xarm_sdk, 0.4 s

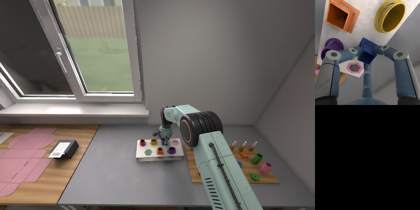R 612 179 89, 0 2 -100, 100 8 0, 30, tips 0 -22 146, 21 12 146, -21 12 146. Base. Camera 57 213 799, 81 3 -58, 4 -100 0
arm.set_servo_cartesian([611.7, 179.2, 89.4, 179.9, -0.9, 94.6])
arm.set_gripper_position(182)
arm.move_thumb(0.0, -22.2, 145.6)
arm.move_index(20.6, 11.5, 145.7)
arm.move_middle(-20.8, 11.6, 145.7)
base.move(0.0, 0.0, 0.0)

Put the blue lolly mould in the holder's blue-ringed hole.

arm.set_servo_cartesian([612.0, 178.9, 83.2, 179.7, -0.9, 94.6])
arm.set_gripper_position(99)
arm.move_thumb(0.0, -21.1, 145.6)
arm.move_index(19.7, 11.3, 145.5)
arm.move_middle(-20.6, 11.5, 146.5)
base.move(-0.2, 0.1, 0.0)
